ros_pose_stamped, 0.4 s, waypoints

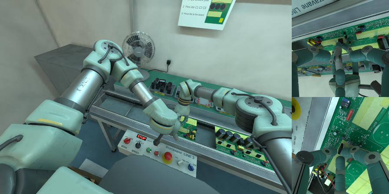R 522 25 102, -30 -4 -95, 95 -9 -30, 9, tips 0 -15 146, 10 6 145, -9 5 145. L 443 54 176, 50 -18 -84, -10 96 -27, 36, tips 0 26 132, 23 -13 133, -22 -13 133. Base. Head 22 42. Camera 105 75 670, 68 26 -68, 38 -93 3
right_pose: {position: {x: 0.5225, y: 0.0246, z: 0.1019}, orientation: {x: -0.729, y: -0.667, z: 0.127, w: 0.086}}
right_gripper: {position: 0.0089}
right_thumb: {thumb_x: 0.0000, thumb_y: -0.0153, thumb_z: 0.1464}
right_index: {index_x: 0.0102, index_y: 0.0055, index_z: 0.1453}
right_middle: {middle_x: -0.0090, middle_y: 0.0052, middle_z: 0.1450}
left_pose: {position: {x: 0.4428, y: 0.0537, z: 0.1761}, orientation: {x: -0.085, y: 0.957, z: -0.117, w: 0.253}}
left_gripper: {position: 0.0359}
left_thumb: {thumb_x: 0.0000, thumb_y: 0.0256, thumb_z: 0.1323}
left_index: {index_x: 0.0228, index_y: -0.0132, index_z: 0.1327}
left_middle: {middle_x: -0.0224, middle_y: -0.0131, middle_z: 0.1327}
base: {forward: 0.0000, left: 0.0000, turn_left: 0.000}
head: {pan: 0.385, tilt: 0.734}

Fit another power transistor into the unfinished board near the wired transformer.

right_pose: {position: {x: 0.5212, y: 0.0238, z: 0.1160}, orientation: {x: -0.729, y: -0.667, z: 0.128, w: 0.086}}
right_gripper: {position: 0.0111}
right_thumb: {thumb_x: 0.0000, thumb_y: -0.0148, thumb_z: 0.1464}
right_index: {index_x: 0.0117, index_y: 0.0068, index_z: 0.1463}
right_middle: {middle_x: -0.0123, middle_y: 0.0065, middle_z: 0.1460}
left_pose: {position: {x: 0.4427, y: 0.0533, z: 0.1761}, orientation: {x: -0.085, y: 0.957, z: -0.117, w: 0.253}}
left_gripper: {position: 0.0356}
left_thumb: {thumb_x: 0.0000, thumb_y: 0.0257, thumb_z: 0.1323}
left_index: {index_x: 0.0226, index_y: -0.0129, index_z: 0.1332}
left_middle: {middle_x: -0.0224, middle_y: -0.0131, middle_z: 0.1332}
base: {forward: -0.0001, left: -0.0001, turn_left: 0.000}
head: {pan: 0.384, tilt: 0.734}
